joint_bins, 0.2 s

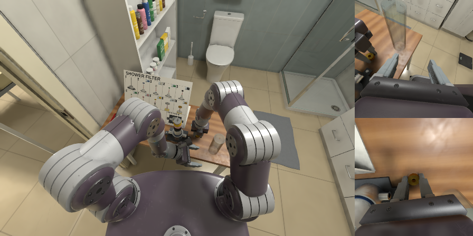R joints -9 37 46 80 1 17 -162, 426 -128 15, 0 0 -100, -17 -99 0, 29. L joints -32 6 78 96 126 52 0, 255 -101 109, 5 -79 -62, -100 -6 -1, 78. Torso joints 733. Base. Head 0 56. Camera 13 0 817, 56 0 -83, 0 -100 0

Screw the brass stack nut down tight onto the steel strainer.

127 128 128 128 126 128 131 1 128 128 128 128 128 128 128 211 128 128 128 128 128 128
